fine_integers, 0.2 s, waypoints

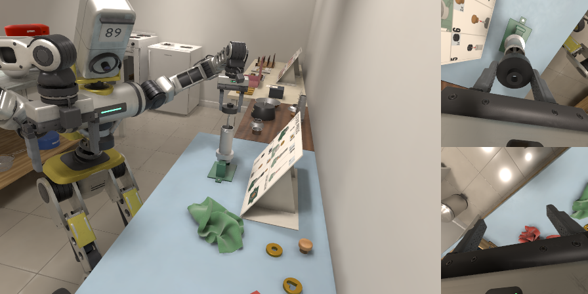R 374 -276 315, 0 0 -100, 0 100 0, 110. L 329 364 279, 0 0 -100, -80 -60 0, 58. Base. Camera 955 -539 633, -53 73 -43, 78 62 9
37447,-27639,31495,21,31405,-5,11000,32919,36386,27894,28076,-14020,-48,5830,0,0,0

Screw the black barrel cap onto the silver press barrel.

37456,-27661,31484,22,31405,-7,11000,32975,36302,27771,28059,-14074,-38,4835,-19,-2,-1
